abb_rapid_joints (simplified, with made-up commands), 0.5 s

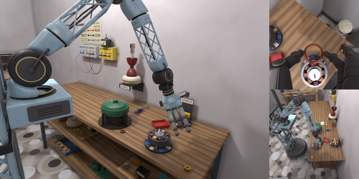R joints 2 43 -16 115 -17 2 136, 708 -228 152, 30 -27 -92, -66 -75 1, 65, tips 0 -47 176, 30 94 176, 0 41 178, -30 95 176. Torso joints 632. Base. Camera 12 -741 583, 57 77 -29, 81 -59 3
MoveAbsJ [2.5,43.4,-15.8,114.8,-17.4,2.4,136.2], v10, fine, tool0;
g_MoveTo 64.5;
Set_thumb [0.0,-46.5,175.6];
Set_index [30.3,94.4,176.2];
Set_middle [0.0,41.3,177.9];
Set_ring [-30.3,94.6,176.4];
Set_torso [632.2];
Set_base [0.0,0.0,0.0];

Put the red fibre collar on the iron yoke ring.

MoveAbsJ [-13.8,45.3,-26.5,125.4,-5.5,-2.6,145.4], v300, fine, tool0;
g_MoveTo 50.1;
Set_thumb [0.0,-37.9,174.5];
Set_index [30.3,94.3,176.2];
Set_middle [0.0,28.9,175.7];
Set_ring [-30.3,94.2,176.6];
